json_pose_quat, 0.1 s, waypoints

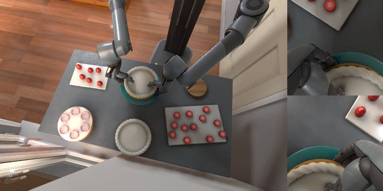R 701 -110 920, -11 73 -67, 9 -66 -74, 32, tips 17 25 123, 26 75 125, 6 72 125, -15 76 120. L 683 16 920, 11 -73 -67, 10 -66 74, 31, tips 17 -27 123, 26 -76 125, 6 -73 125, -15 -76 120. Base. Camera 964 88 1614, -30 -13 -95, -40 92 0
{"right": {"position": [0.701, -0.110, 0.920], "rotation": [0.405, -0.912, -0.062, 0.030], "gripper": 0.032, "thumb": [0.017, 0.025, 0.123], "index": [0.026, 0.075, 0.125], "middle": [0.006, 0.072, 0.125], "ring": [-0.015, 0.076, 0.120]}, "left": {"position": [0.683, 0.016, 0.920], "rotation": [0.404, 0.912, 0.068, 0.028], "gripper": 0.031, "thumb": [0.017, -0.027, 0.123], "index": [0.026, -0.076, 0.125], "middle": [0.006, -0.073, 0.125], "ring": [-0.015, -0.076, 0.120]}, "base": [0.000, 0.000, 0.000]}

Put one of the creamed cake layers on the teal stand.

{"right": {"position": [0.700, -0.113, 0.924], "rotation": [0.403, -0.912, -0.065, 0.032], "thumb": [0.017, 0.024, 0.123], "index": [0.026, 0.076, 0.125], "middle": [0.006, 0.073, 0.125], "ring": [-0.015, 0.077, 0.120]}, "left": {"position": [0.683, 0.016, 0.921], "rotation": [0.403, 0.912, 0.068, 0.029], "gripper": 0.017, "thumb": [0.017, -0.029, 0.122], "index": [0.026, -0.072, 0.124], "middle": [0.006, -0.072, 0.124], "ring": [-0.015, -0.075, 0.120]}}
